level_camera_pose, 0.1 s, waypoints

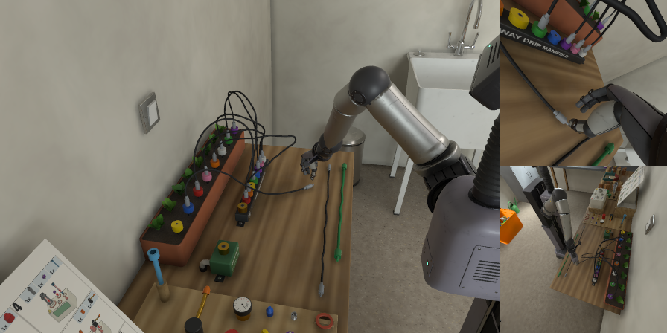R 167 751 1062, 3 100 2, -41 0 91, 22, tips 12 22 104, 20 57 105, 5 56 105, -8 33 55. Base. Camera 808, -3 56 83, 100 5 0
R542688515503600502459500591022t500500500i500500500m500500500r500500500 B500500500

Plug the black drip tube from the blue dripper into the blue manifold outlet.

R540694514503600502461499592023t501500501r500500499
